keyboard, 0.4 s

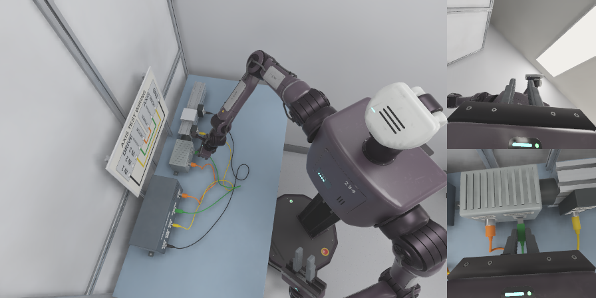R -174 1243 599, -48 87 11, 21 0 98, 15. L 172 754 67, -6 -83 56, 67 -44 -60, 24. Base. Camera 2149, -4 90 44, 100 4 0

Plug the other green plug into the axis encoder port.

R> a10 r1 w3 x15
